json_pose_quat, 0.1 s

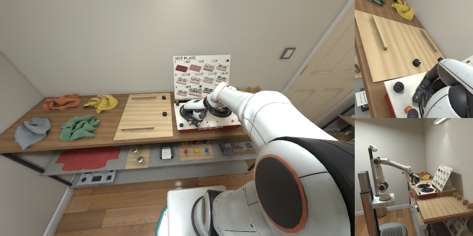R 502 25 89, 0 0 -100, 77 64 0, 4, tips 24 48 154, 25 86 157, 9 61 101, -14 58 88, -31 56 80. Base. Head -5 45. Camera 22 149 621, 70 -6 -71, -9 -100 0
{"arm": {"position": [0.502, 0.025, 0.089], "rotation": [0.003, 0.426, 0.905, -0.001], "gripper": 0.004, "thumb": [0.024, 0.048, 0.154], "index": [0.025, 0.086, 0.157], "middle": [0.009, 0.061, 0.101], "ring": [-0.014, 0.058, 0.088], "little": [-0.031, 0.056, 0.080]}, "base": [0.000, 0.000, 0.000], "head": [-0.087, 0.787]}

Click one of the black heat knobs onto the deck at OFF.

{"arm": {"position": [0.502, 0.026, 0.102], "rotation": [0.002, 0.426, 0.905, -0.002], "thumb": [0.024, 0.048, 0.155], "middle": [0.009, 0.061, 0.104], "ring": [-0.014, 0.058, 0.093], "little": [-0.030, 0.055, 0.082]}, "head": [-0.087, 0.784]}
